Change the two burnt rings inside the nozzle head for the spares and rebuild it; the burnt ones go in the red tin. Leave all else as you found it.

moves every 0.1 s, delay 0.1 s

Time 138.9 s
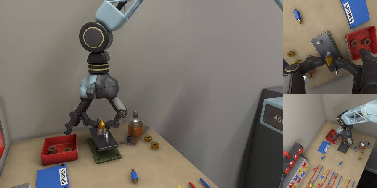C517 R468575397500600500400500508025t500473658i530599675m500521660r470602674e550423396

R499500503501490500500t500497500i500516489m500504500r500517488
R499500504500484500500t500501500i500514490r500510493
R499500505500482500500i500510492
R498500505500482500500i500507494r500505495
R498501504500482500500i500504497r500507494
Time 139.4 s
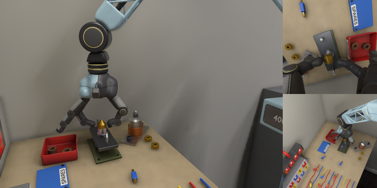C517 R467575399500600500401500489036t500469657i530620661m500528659r470617663e550423398

R499501504500483500500i500503498
R499501505500483500500
R497500504500486500500r500501499
R494500502500492500500
R493499495
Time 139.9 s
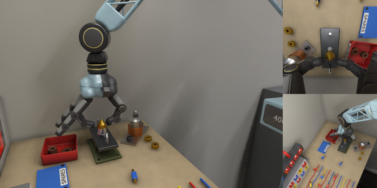C517 R466575401500600500409500459035t500470657i530625657m500528659r470624657e550425403

R498500485
R502500478
R502500474t500501500
R505499478
R516500492t500507499
